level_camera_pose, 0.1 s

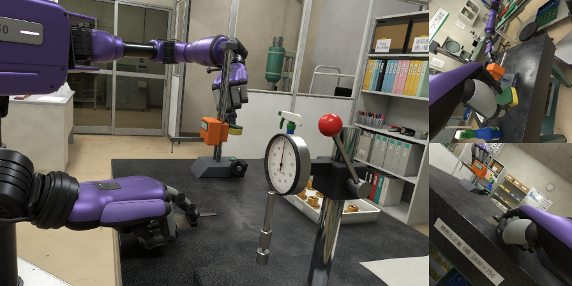R -82 388 609, 39 88 27, 73 -48 49, 0, tips 57 137 165, 50 192 212, 10 70 112, -17 66 103, -39 66 96. L 79 204 1238, 24 95 -18, 34 9 94, 27, tips 26 -44 218, 26 -119 220, 11 -76 127, -17 -71 114, -37 -69 103. Camera 360, 2 23 97, 99 -10 0
R479597402539588527573452549000t500500500i500500500m500500500r500500500l500500500 L520551559524595482534509594027t500500500i500500500m500500500r500500500l500500500

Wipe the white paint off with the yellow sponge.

R479599402536590525574456551000t501500500i499488504m500499501r500500501 L532560559528595486525507596012t500496499i500504500
